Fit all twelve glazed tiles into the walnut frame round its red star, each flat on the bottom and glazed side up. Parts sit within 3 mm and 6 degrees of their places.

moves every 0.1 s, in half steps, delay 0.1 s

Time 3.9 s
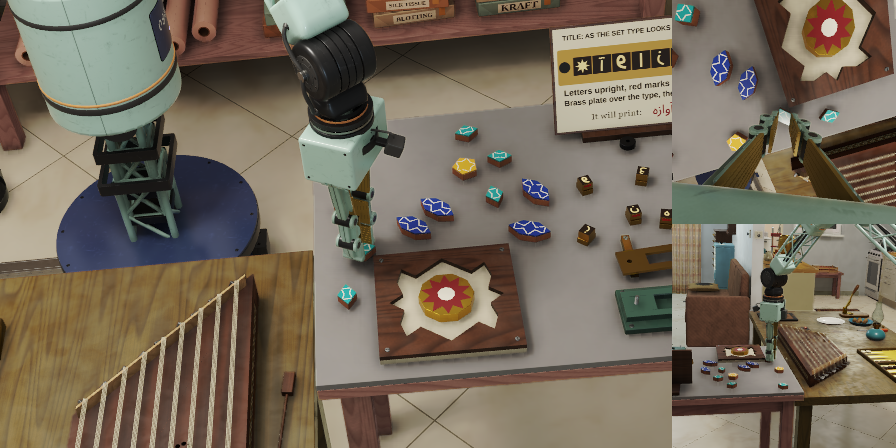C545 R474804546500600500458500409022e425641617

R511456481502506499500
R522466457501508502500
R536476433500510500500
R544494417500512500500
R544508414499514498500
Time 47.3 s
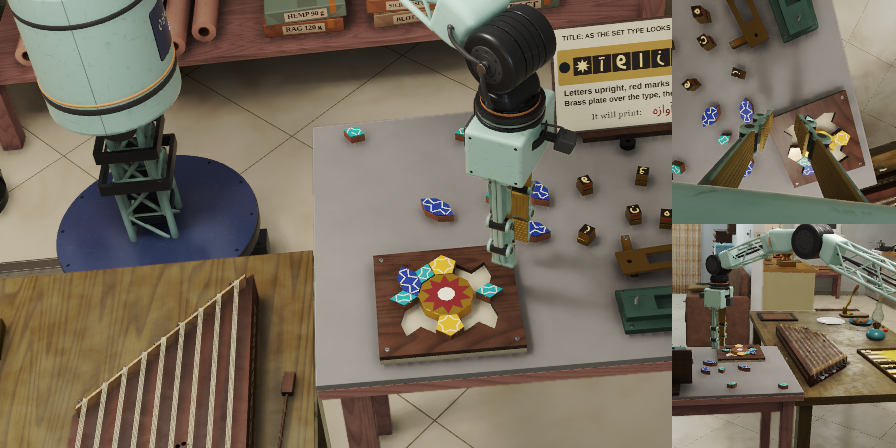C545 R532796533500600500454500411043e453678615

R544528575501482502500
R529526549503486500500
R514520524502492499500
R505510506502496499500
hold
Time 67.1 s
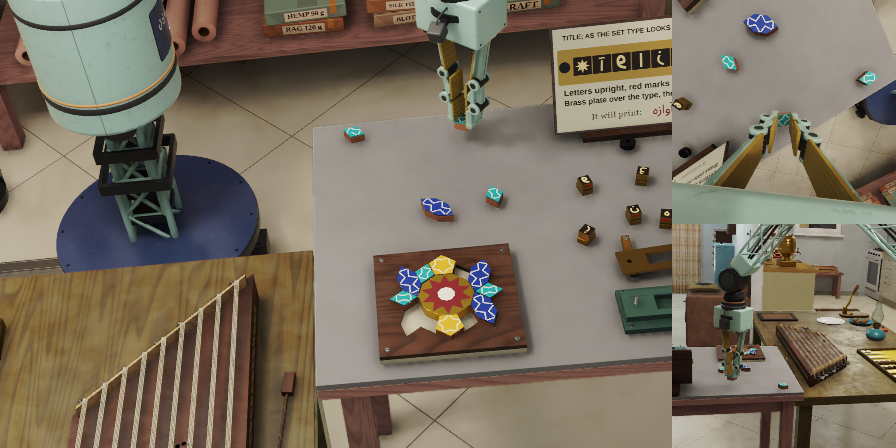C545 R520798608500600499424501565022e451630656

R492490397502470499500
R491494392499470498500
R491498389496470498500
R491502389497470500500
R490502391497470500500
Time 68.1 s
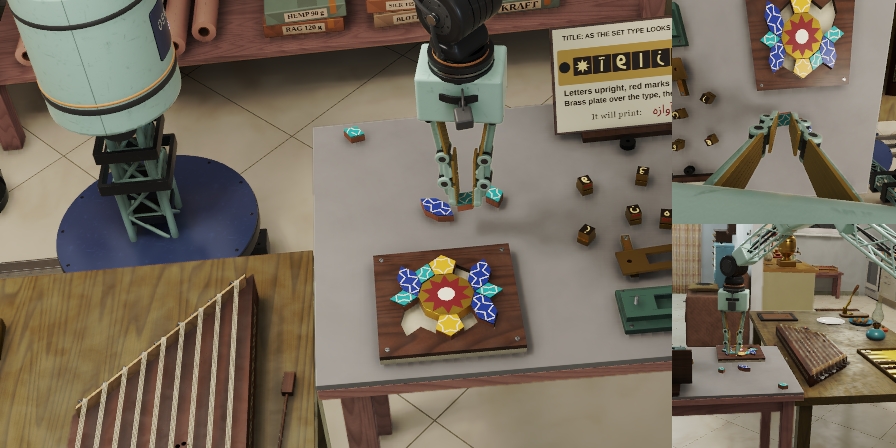C545 R516794554500600502401500516022e445650626

R491502389496470498500
R492506391496470498500
R492510391494470499500
R492514394494470499500
R494520403496472498500
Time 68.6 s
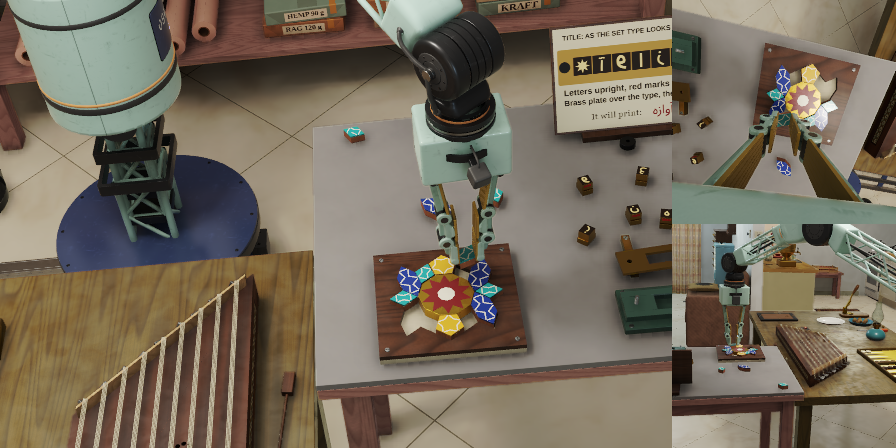C545 R514794526500600501401500488022e443671610

R495520417496474498500
R498518446496480498500
R500512472497488500500
R503506490497494500500
hold
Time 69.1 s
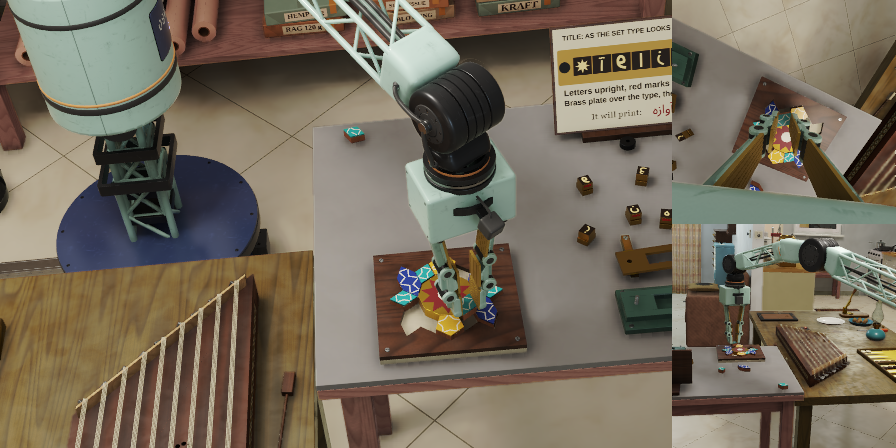C545 R512798508501600501405501468022e442693600

hold
hold
hold
R500504500
R499508498
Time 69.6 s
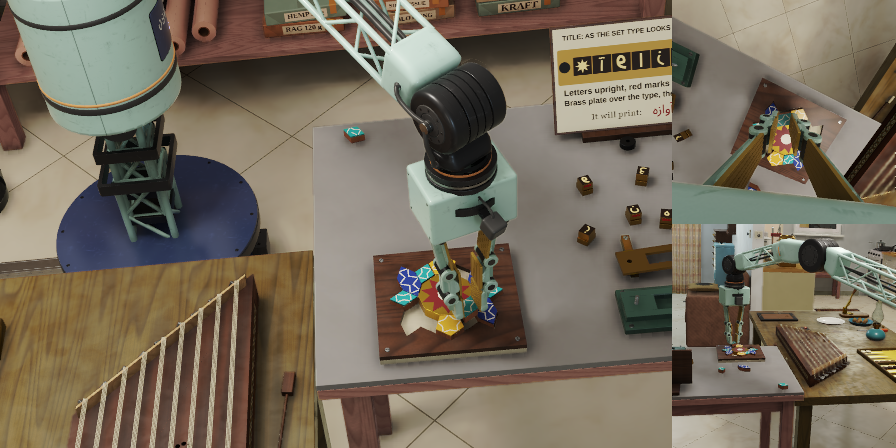C545 R512799507500600500406500467022e442692600

R499512498
R500510500
R500508500
R500508500
R500510500
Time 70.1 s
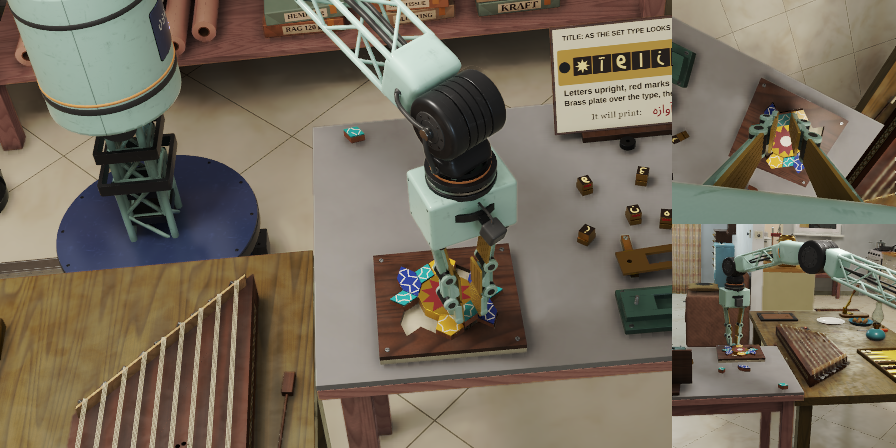C545 R512801507500600500406500467022e442694600

R500510500
hold
hold
hold
hold
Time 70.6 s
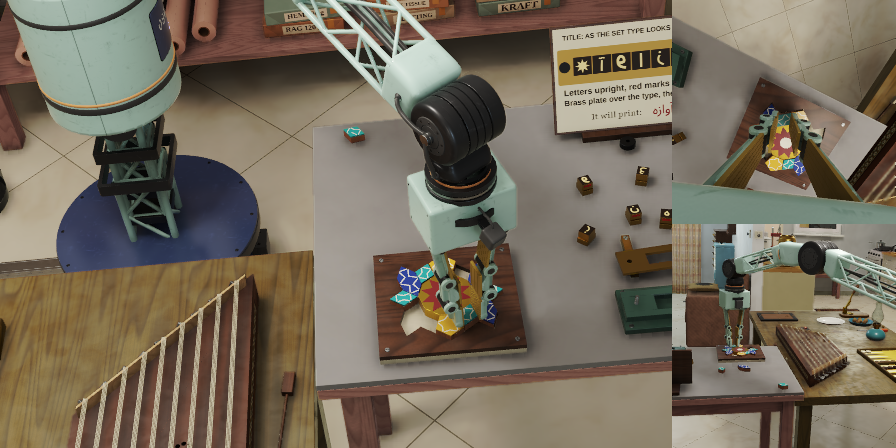C545 R512803507500600500406500467022e442695600

R500500500500500500510
R500500500500500500509
hold
hold
hold
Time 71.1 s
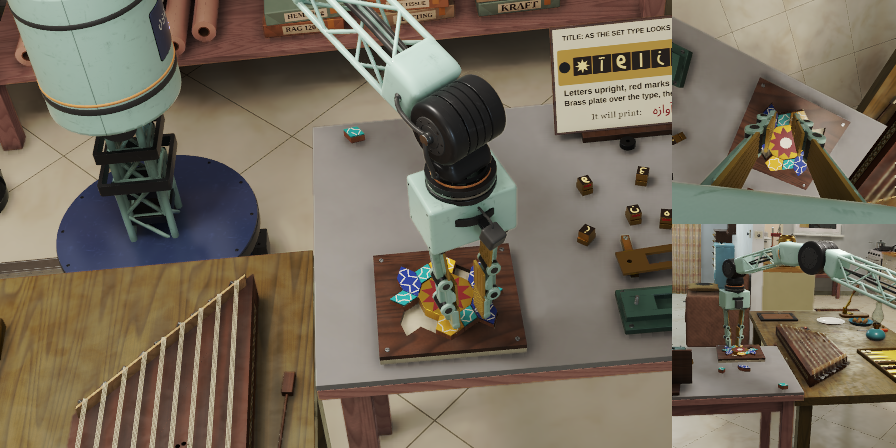C545 R512803507500600500406500467031e442695600

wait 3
R500488500
R501476502500500500506
R504468512500496500500
R507474528500490500500
R514480556500486500500
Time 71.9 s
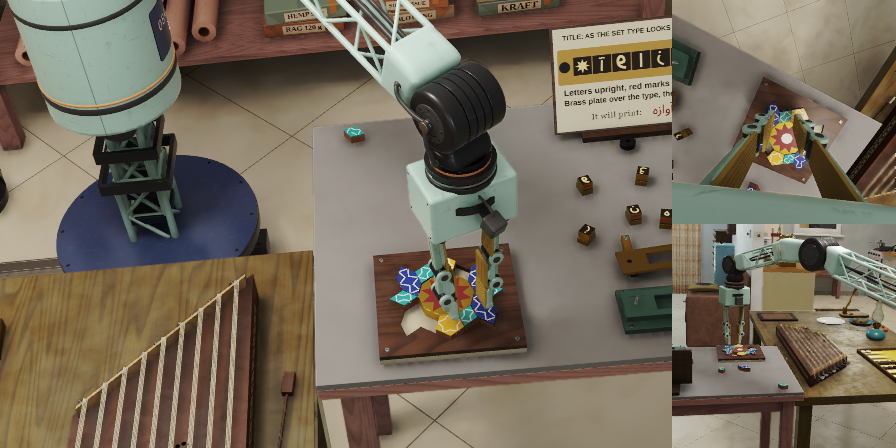C545 R513798509501600500406501465037e442691601

R520484579498482501500
R523488597500480503500
R526494600501480502500
R524498598501480502500
R523498599503480500500
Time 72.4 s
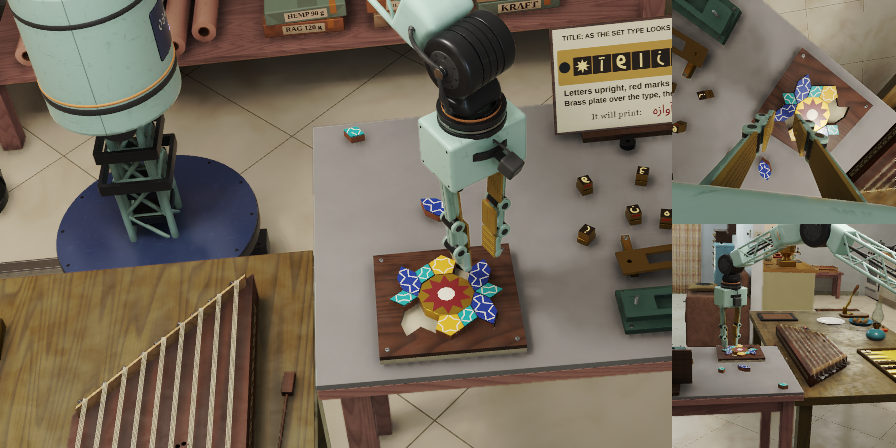C545 R518796531501600499413500450038e445669613

R524500601503480500500
R524504598503480500500
R526510600504480502500
R524518598504480502500
R523526587503480500500
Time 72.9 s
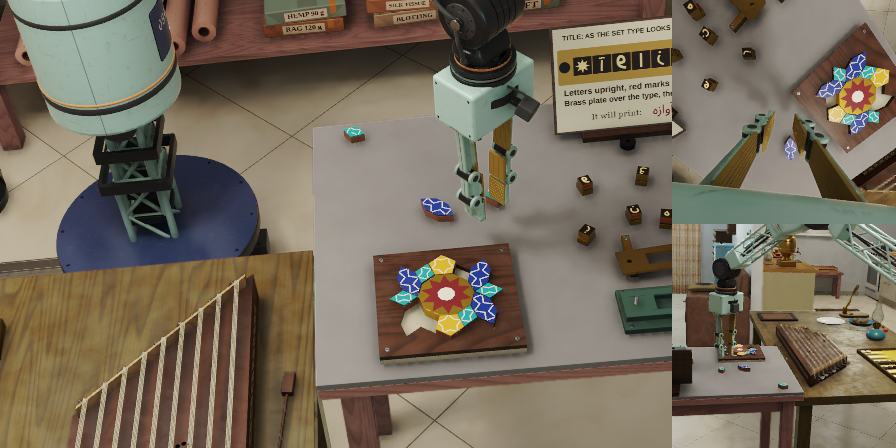C545 R525797557501600499424500435038e450654627

R519528572503482500500
R512522547503486500500
R507516525503492500500
R502508509503496500500
hold
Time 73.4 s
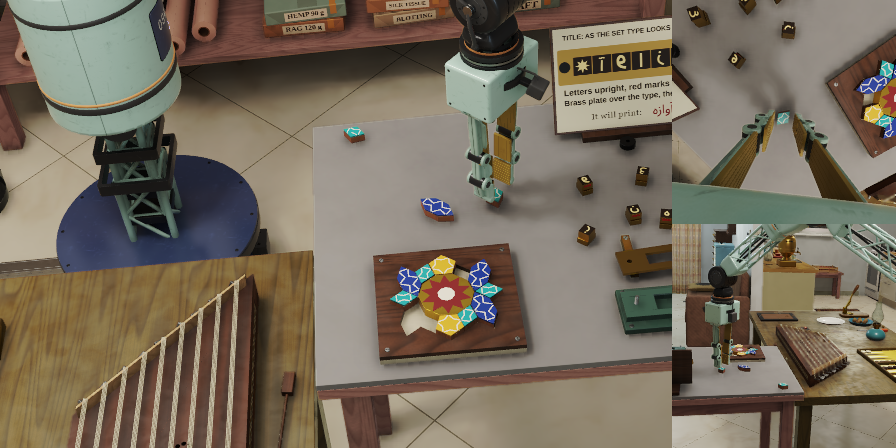C545 R528803571500600499433499426038e454651635

hold
hold
R500508500
R500512500
R500514500
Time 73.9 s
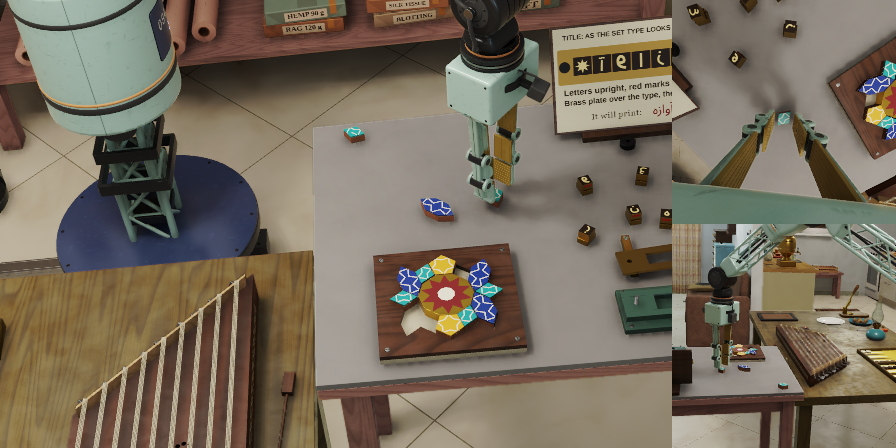C545 R528804571500600500433500426038e454652634

R498512501
R500510500
hold
hold
R500500500500500500481
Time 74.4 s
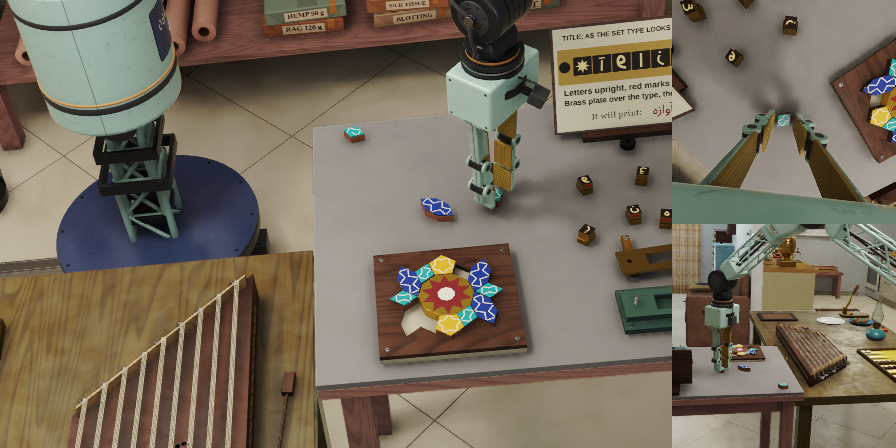C545 R528806571500600500433500426037e455653634

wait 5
R500500500500500500494
hold
hold
R500480500
R500462500
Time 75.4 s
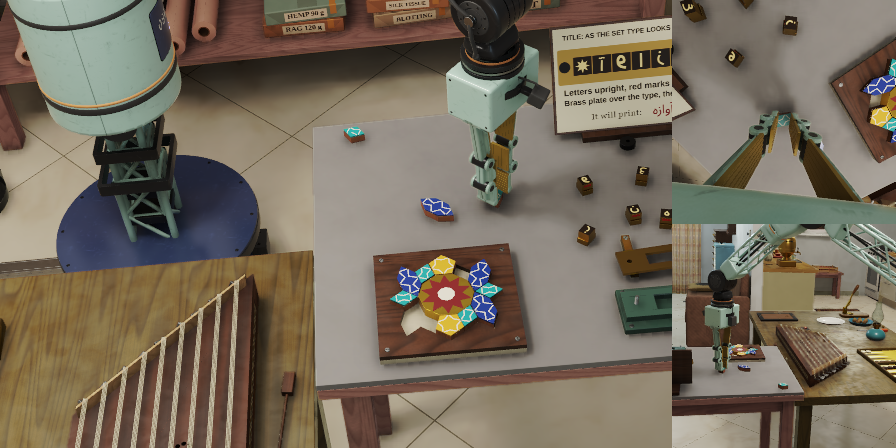C545 R528806571500600500433500426022e455654634

R497452492
R491458479500498500500
R480468452501494502500
R470476424501492502500
R464490403500494500500
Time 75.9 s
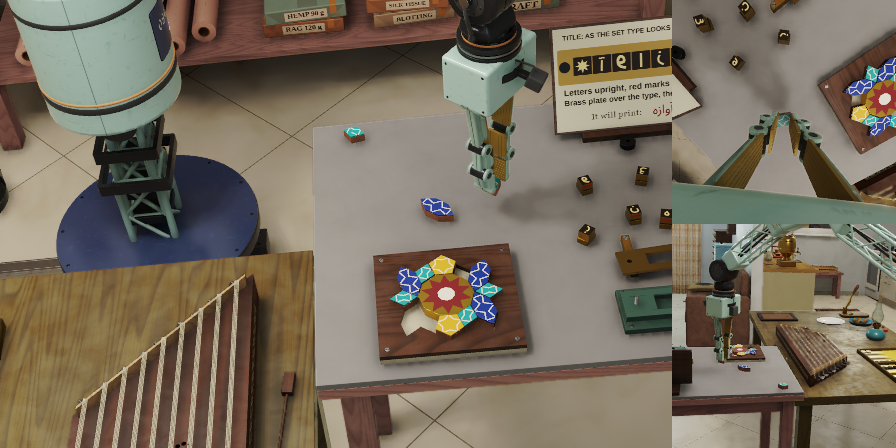C545 R526796566500600499435500424022e451649633

R461500400500494500500
R461506400499494498500
R463512402497492500500
R466516409497492500500
R471518426497494500500
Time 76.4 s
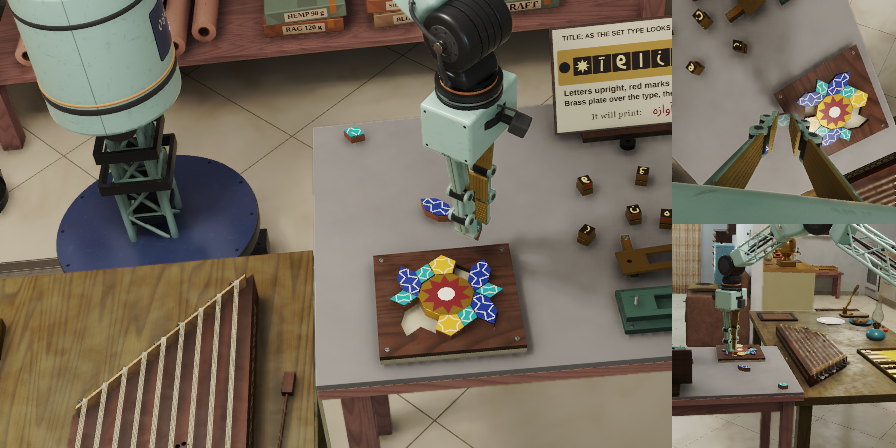C545 R517795541500600501440501420022e445660619

R481516451497496500500
R490508475
R497504490496498501500
hold
hold
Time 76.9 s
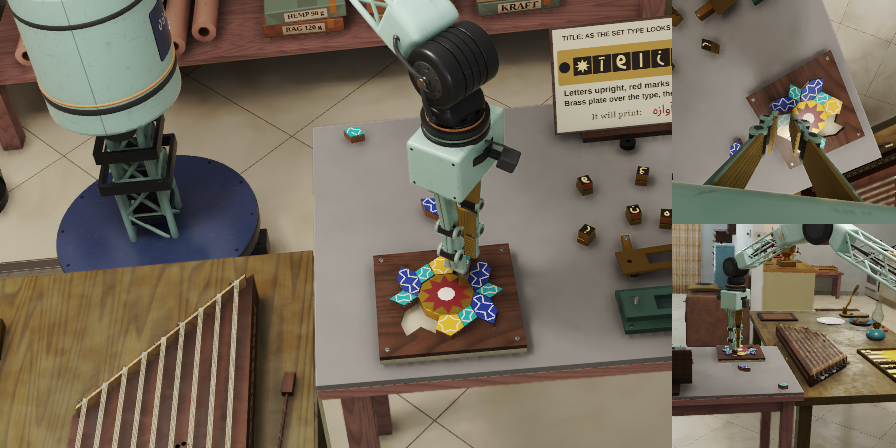C545 R512798529500600501443500418022e443667612

hold
hold
R500504500
R498508501
R498510501
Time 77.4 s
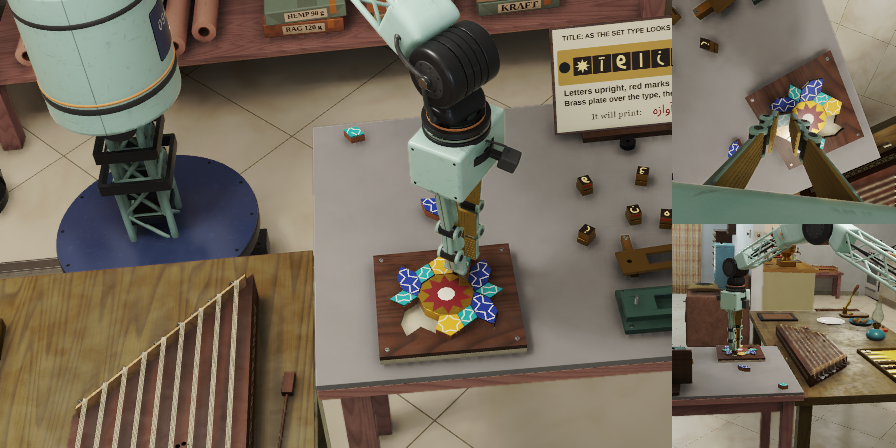C545 R512799529500600500443500418022e443667612

R500510500
R500510500
R500510500
R500510500
R500508500
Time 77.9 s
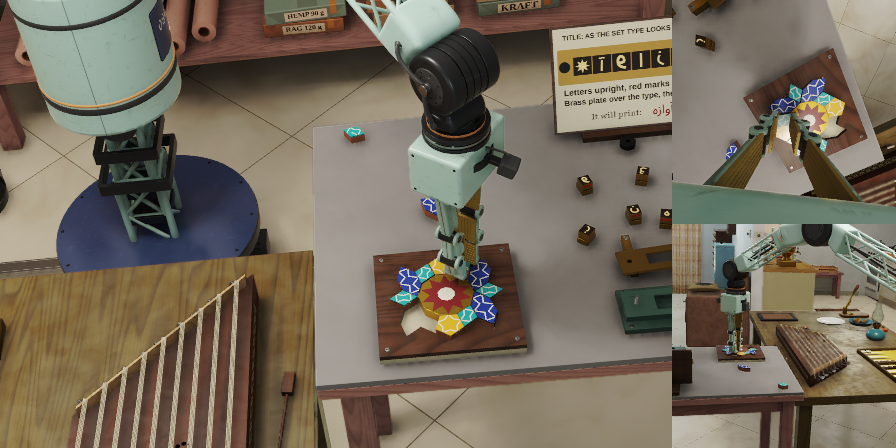C545 R512802529500600500443500418022e443669612

R500506500
hold
hold
R500500500499502498510
R500500500499502498509
R500500500500500500500
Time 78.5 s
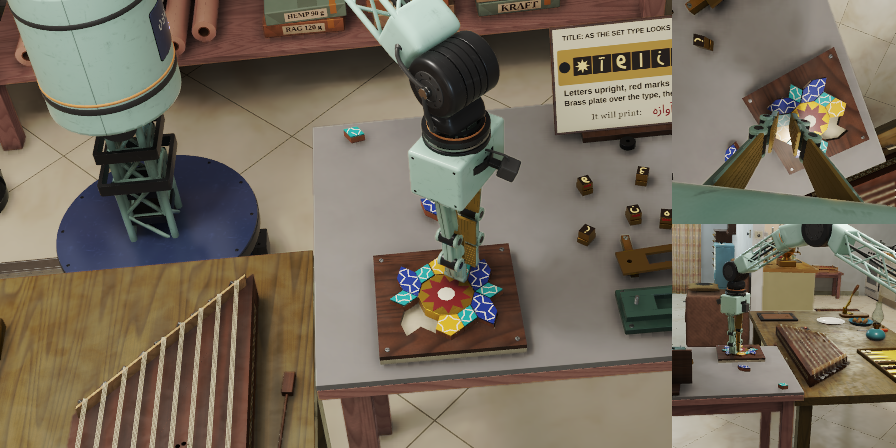C545 R512803529500600500443500418022e443669612

hold
hold
hold
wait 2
R500486500
R500474503500500500512
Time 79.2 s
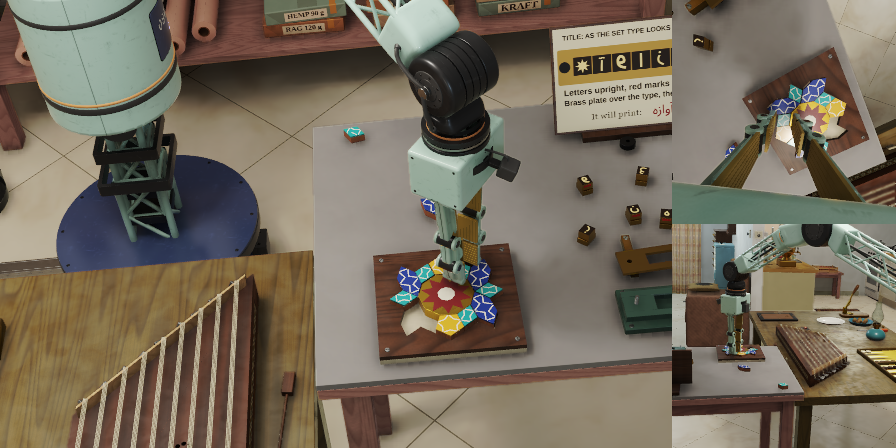C545 R512803529500600500443500418032e443669612

R498470514
R495476529500502500500
R493480559500506500500
R489482588500506500500
R487496605501506502500
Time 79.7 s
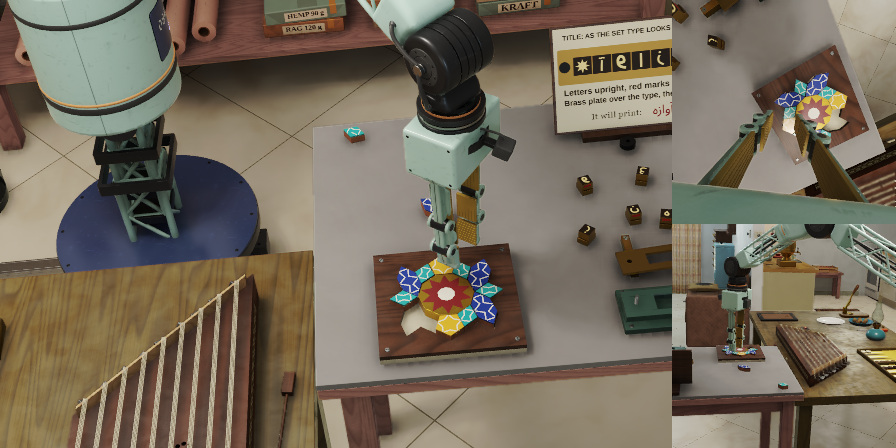C545 R511797536500600500441500419043e442659616

R482510606501506502500
R485524596504506502500
R488528581504506502500
R493528552
R497520528
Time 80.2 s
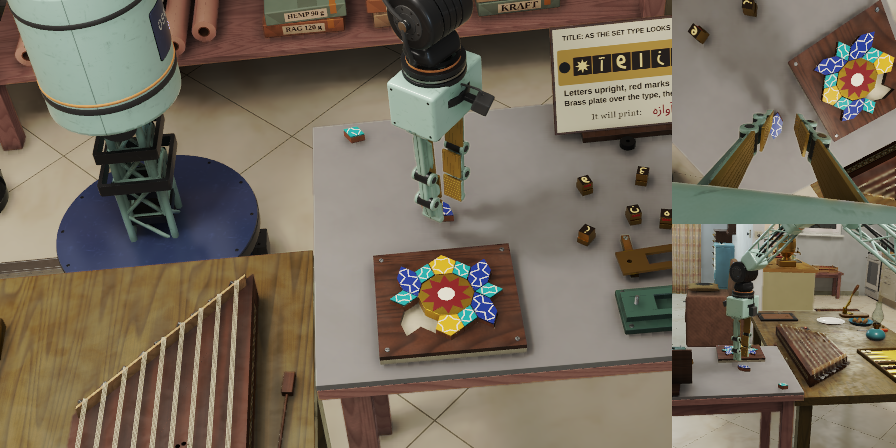C545 R507800561501600499436499423043e442643629

R497510510
hold
R500500500
hold
R500502500500502500500
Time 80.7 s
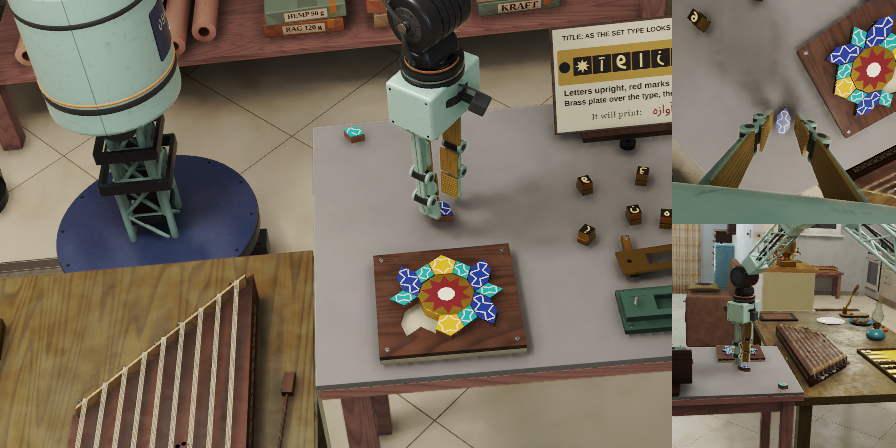C545 R507803565500600500436500423043e443643630

R500508500
R500516500
R500518500
R500516500
R500510500
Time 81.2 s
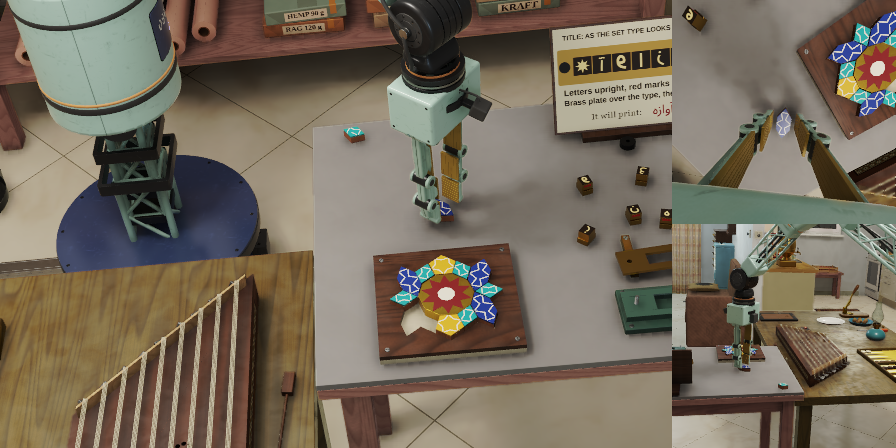C545 R507805565500600500436500424043e443645629

R500508500
R500504500
R500502500500500500481
hold
hold
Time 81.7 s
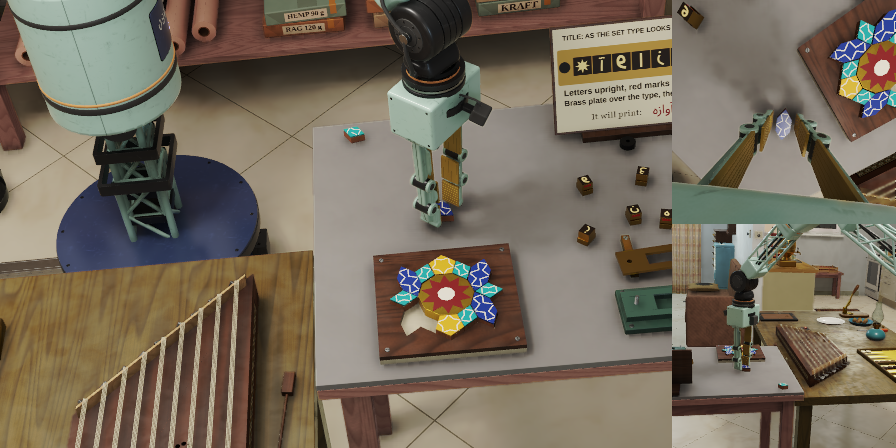C545 R507807565500600500436500424043e444646629

hold
hold
R500500500500500500493
hold
hold
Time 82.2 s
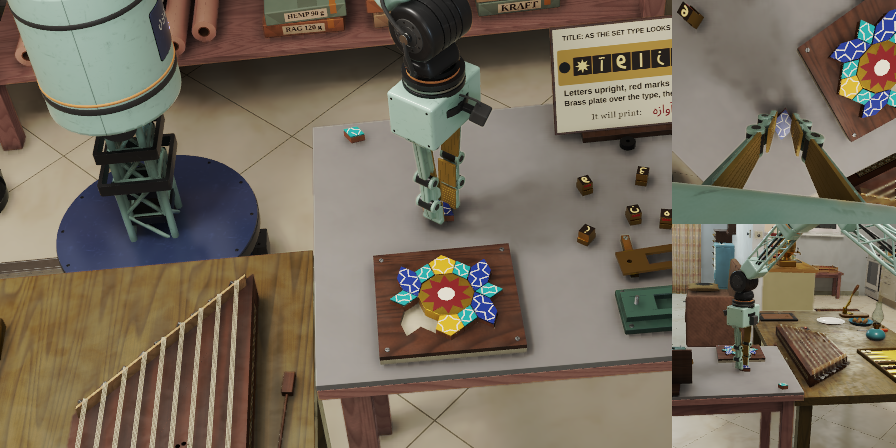C545 R507807565500600500436500424028e444646629

R500478500
R500456500
R498446494500506500500
R496456485500514500500
R491468466503524500500
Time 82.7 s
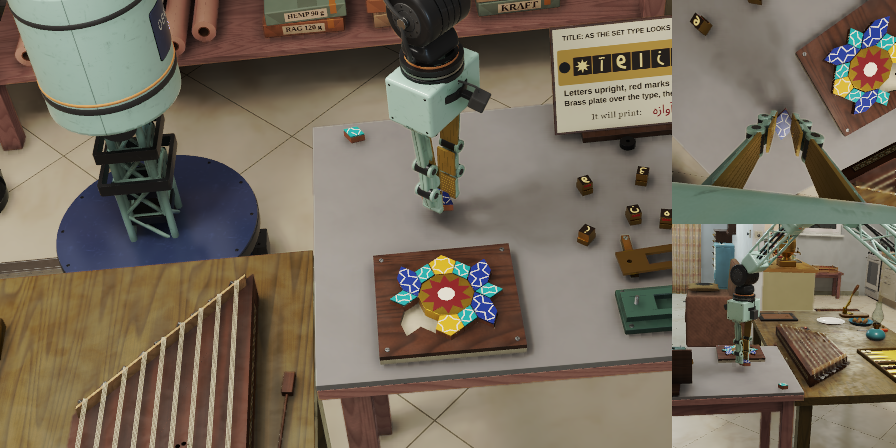C545 R507800564500600499434500425028e442642631

R487474449503532500500
R485488436500536500500
R482494432500536500500
R482498432497536500500
R482500432497536500500
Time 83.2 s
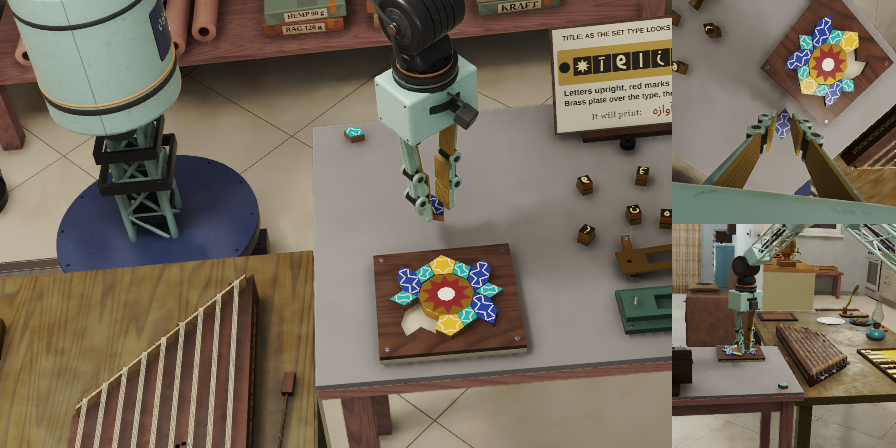C545 R503794551500600501416500446028e438645624

R482502432497536500500
R484502431497536500500
R482502432497536500500
R482500432497536500500
R482500432497536500500
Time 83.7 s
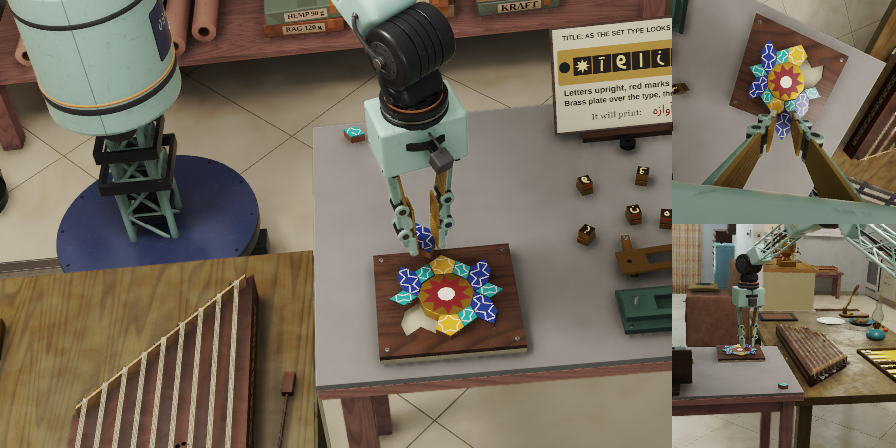C545 R499794533500600501403500477028e435654615

R484504431497536500500
R484510431499536498500
R482516432497536500500
R483520440497536500500
R489520450497534500500
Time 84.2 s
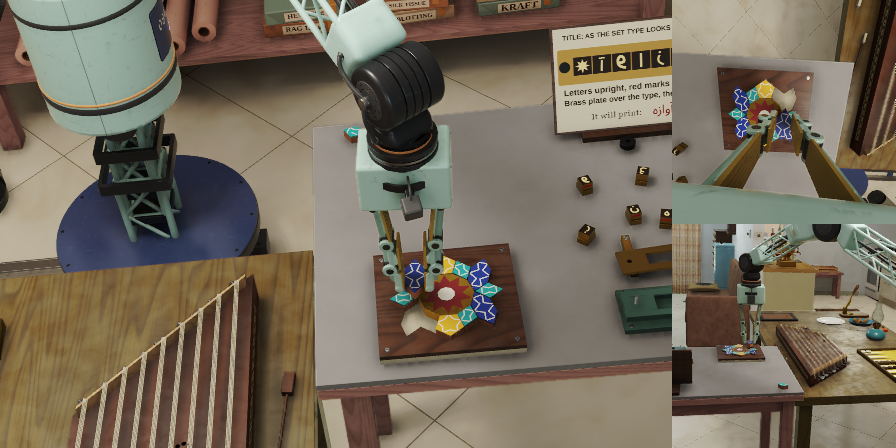C545 R494796516500600501400500510028e432666604

R492518468497524500500
R496512483497514500500
R499506496497506500500
hold
R500498500
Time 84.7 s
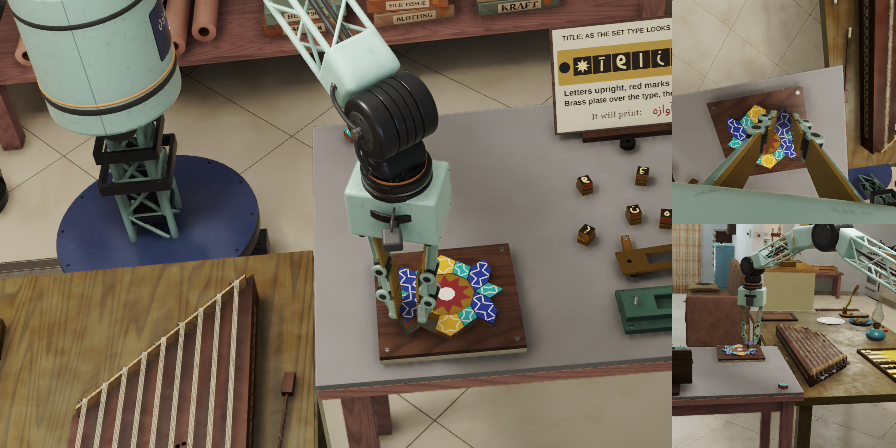C545 R492800508500600500404500529028e431674600

hold
R500502500
R500506500
R500510500
R502512499
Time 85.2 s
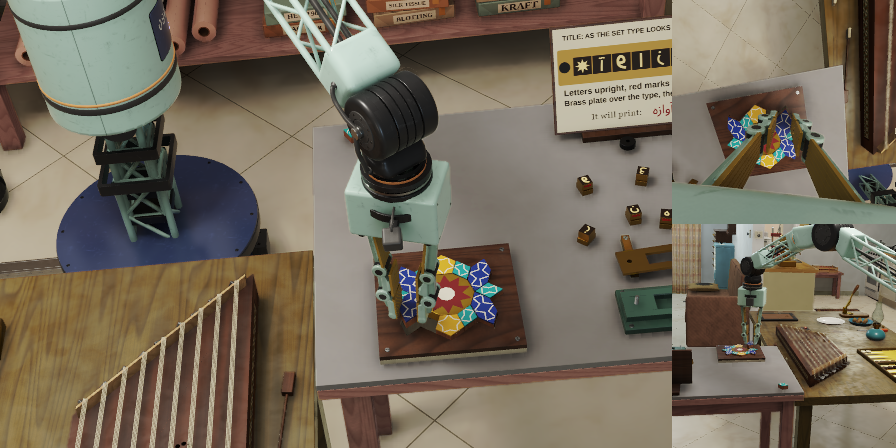C545 R492800508500600500404500529028e431674600

R502512499
R500510500
R500510500
R500510500
R500512500
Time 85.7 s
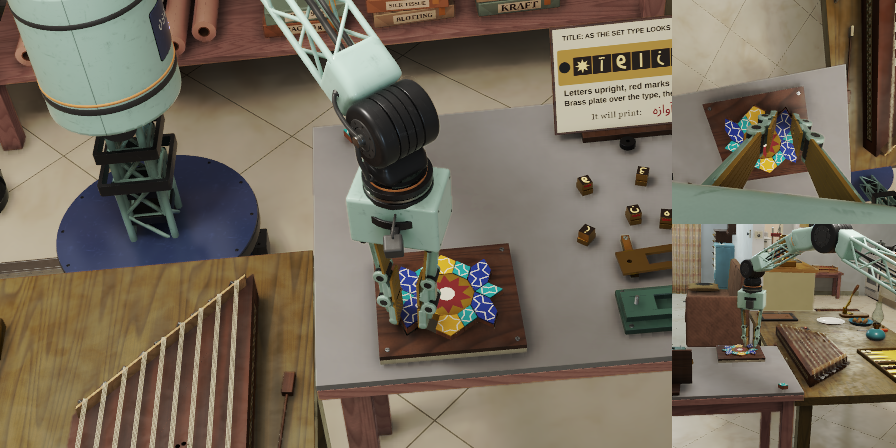C545 R492803508500600500404500529028e432675600

R498508501
R500504500
hold
hold
R500500500500500500510
R500500500500500500506
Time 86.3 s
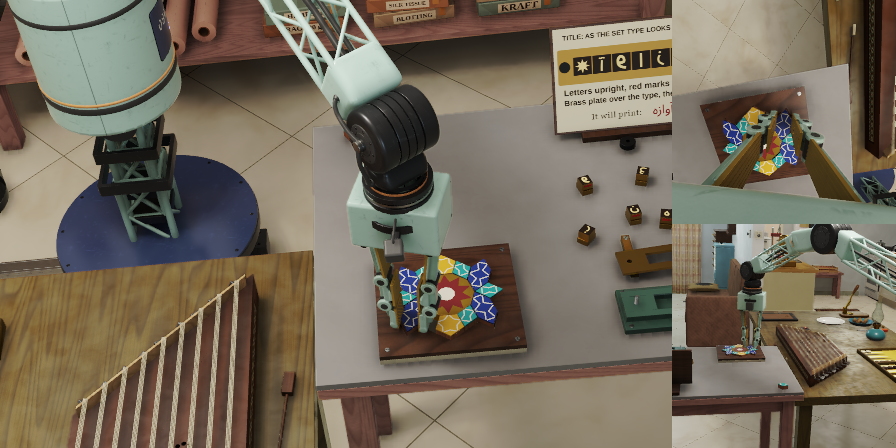C545 R492805508500600500404500529028e432676599

hold
hold
hold
hold
R500484500
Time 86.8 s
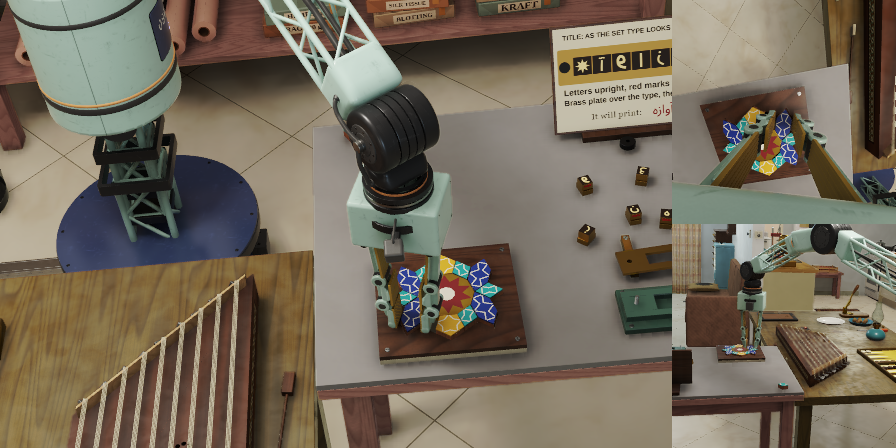C545 R492805508500600500404500529034e432676599

R500470503500500500503
R497462515500494500500
R494468531500490500500
R489474563500484500500
R485478591500480500500
